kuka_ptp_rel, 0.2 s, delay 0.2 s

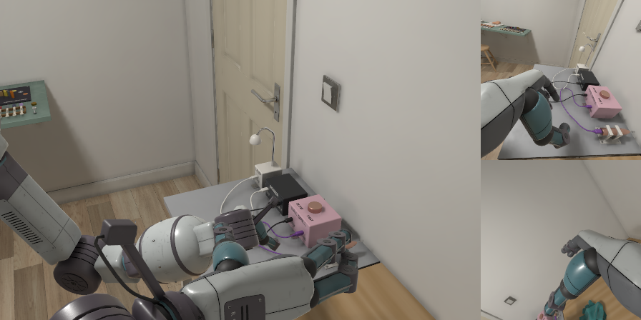R joints 33 68 3 121 -95 44 -101, 628 -307 612, 30 92 -26, 95 -31 2, 119, tips 21 -14 152, 30 130 154, 6 130 155. L joints 33 2 -19 99 -48 -115 127, 695 240 164, 58 28 -76, 47 -88 4, 38, tips 22 -18 143, 23 -99 145, 9 -54 93. Torso joints 551. Base. Camera 541 -753 994, 8 85 -51, 99 -10 -1

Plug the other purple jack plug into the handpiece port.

END
